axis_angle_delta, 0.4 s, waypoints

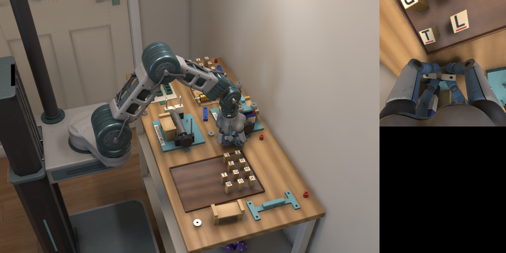R 577 -100 30, 18 11 -98, -40 92 3, 27, tips 0 -23 156, 24 0 156, 0 23 156, -23 0 156. Base. Camera 73 -1135 1141, 23 70 -68, 95 -31 0

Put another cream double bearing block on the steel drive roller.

position: -0.1 0.1 2.0; gripper: 1.1; thumb: 0.0 1.3 -0.6; index: -2.1 0.0 -1.0; middle: 0.0 -2.1 -1.0; ring: 1.9 0.0 -0.9
base: 0.0 0.0 0.0
